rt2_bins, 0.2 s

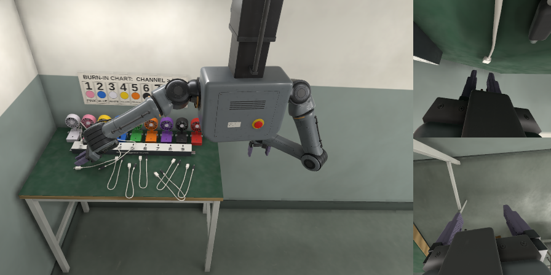R 219 -234 26, 0 0 -100, 0 -100 0, 94. L 213 742 52, -3 84 -55, -100 -7 -5, 26. Base. Camera -945 324 1133, 76 -16 -63, -15 -99 7

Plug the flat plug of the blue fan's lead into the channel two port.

0 128 128 128 128 128 128 0 126 130 123 130 136 123 185 128 128 128
